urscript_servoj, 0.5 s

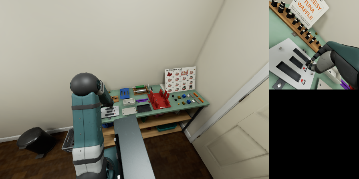R joints 99 33 122 -13 -6, -8 -509 69, -6 0 -100, -8 -100 0, 5, tips 15 31 124, 16 59 126, 6 44 70. Torso joints 637. Base. Head -105 41. Camera -82 92 797, -20 -73 -66, -97 26 0
servoj([1.7263, 0.5813, 2.1282, -0.2193, -0.0962])
rq_move(241)
set_thumb([0.015, 0.031, 0.124])
set_index([0.016, 0.059, 0.126])
set_middle([0.006, 0.044, 0.070])
set_torso([0.637])
set_base([0.000, 0.000, 0.0000])
set_head([-1.8344, 0.7206])

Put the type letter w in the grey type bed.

servoj([1.7304, 0.5702, 2.1528, -0.2028, -0.0984])
rq_move(255)
set_thumb([0.016, 0.033, 0.124])
set_index([0.016, 0.056, 0.125])
set_middle([0.006, 0.043, 0.070])
